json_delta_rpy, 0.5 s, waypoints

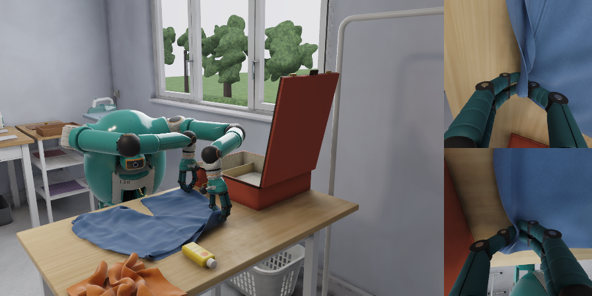R 269 214 26, 1 -5 -100, 26 -96 5, 0, tips 0 -10 146, 12 6 147, -12 6 147. L 632 211 38, 23 7 -97, -91 -32 -24, 0, tips 0 10 145, 12 -2 145, -12 -2 146. Base. Camera 1778 -337 624, -87 42 -25, 44 90 -1

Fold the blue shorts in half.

{"right": {"position": {"x": 6.3, "y": -19.7, "z": 38.9}, "rotation": {"roll": 3.2, "pitch": 1.1, "yaw": 0.3}, "thumb": {"thumb_x": 0.0, "thumb_y": 28.5, "thumb_z": -17.6}, "index": {"index_x": 0.0, "index_y": -23.5, "index_z": -12.8}, "middle": {"middle_x": 0.0, "middle_y": -24.6, "middle_z": -13.1}}, "left": {"position": {"x": 0.8, "y": -10.1, "z": 19.3}, "rotation": {"roll": -5.2, "pitch": -0.5, "yaw": 16.9}, "thumb": {"thumb_x": 0.0, "thumb_y": -25.9, "thumb_z": -15.3}, "index": {"index_x": 0.0, "index_y": 19.4, "index_z": -11.1}, "middle": {"middle_x": 0.0, "middle_y": 20.2, "middle_z": -11.6}}, "base": {"forward": -0.1, "left": -0.1, "turn_left": 0.0}}
